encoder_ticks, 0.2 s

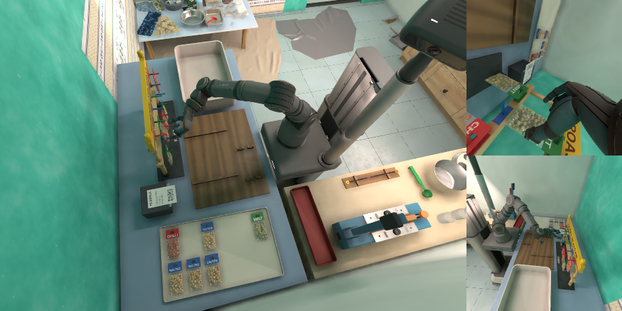R joints -27 34 -61 105 -73 -77 -10, 591 -49 215, 90 -2 -43, 1 100 -1, 39, tips 13 4 105, 12 74 105, 5 37 62. Torso joints 463. Base. Camera 489 485 1001, -13 -42 -90, -97 23 3
1745,2435,1358,3241,1222,1174,1930,39,13,4,105,12,74,105,5,37,62,463,0,0,2048

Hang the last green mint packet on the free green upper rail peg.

1522,2275,1289,3396,1193,1401,2035,36,13,5,105,12,73,105,5,36,62,463,0,0,2048
